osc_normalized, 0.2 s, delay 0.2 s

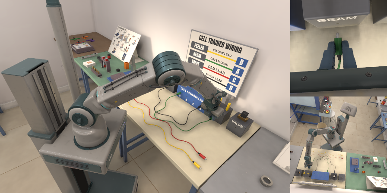R 660 296 904, 29 32 -90, 74 -67 0, 12. Base. Camera 383 -471 1555, -13 80 -59, 98 18 4

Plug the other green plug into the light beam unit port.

[0.031, 0.028, 0.003, -0.009, -0.001, 0.014, 0.99, 0.000, 0.000, 0.000]
